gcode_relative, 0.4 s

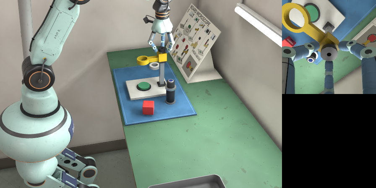R 512 82 224, 0 2 -100, 99 14 0, 42, tips 0 -29 146, 25 15 147, -25 15 147. Base. Camera 160 -1113 852, 16 80 -58, 97 -22 -3

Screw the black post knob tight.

G91 G1 X-0.1 Y-0.4 Z0.0 A-0.7 B-0.6 C47.7 S42.3
